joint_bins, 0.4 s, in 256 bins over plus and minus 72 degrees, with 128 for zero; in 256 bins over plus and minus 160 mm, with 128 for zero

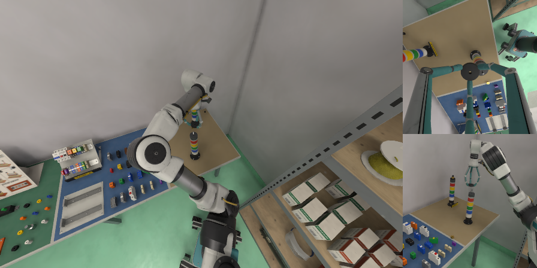R joints 146 -3 79 104 41 88 -8, 316 -585 333, 0 -1 -100, 12 99 -1, 43, tips 0 -27 199, 25 14 199, -24 14 199. Torso joints 234. Base. Head -74 53. Camera 129 -80 948, 17 -58 -80, -96 -28 0

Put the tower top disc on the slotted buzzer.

125 118 129 136 130 129 130 42 128 128 128 128 128 128 128 128 128 128 128 128 128 128 128
